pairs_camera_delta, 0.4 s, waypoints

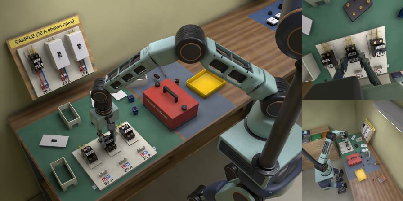R -175 160 1334, -1 70 72, 78 -44 44, 35. Base. Camera 1920, 1 -70 -71

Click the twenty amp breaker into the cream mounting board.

position x=+0 y=+4 z=+4 rotation rx=-0.1 ry=+0.1 rz=-0.1 grip=-35 | base forward=+0 left=+1 turn_left=+0.0
